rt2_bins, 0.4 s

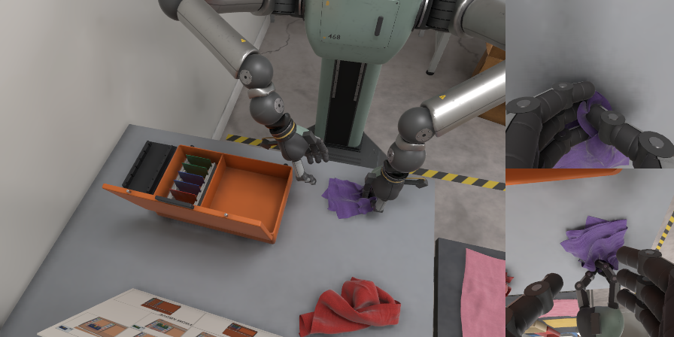R 535 -29 136, 0 51 -86, -100 1 0, 50, tips 0 -35 145, 23 33 147, 0 33 147, -23 33 147. L 526 143 22, -2 -10 -99, 99 14 -4, 1, tips 0 6 143, 23 -5 144, 0 -13 147, -23 -5 144. Base. Camera 1040 26 896, -51 -23 -83, -29 95 -9

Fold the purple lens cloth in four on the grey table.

0 128 128 128 128 128 128 154 128 128 128 128 128 128 128 128 128 128 128 128 128 127 143 128 128 128 255 128 133 130 128 127 129 128 126 129 128 126 129 128 128 128
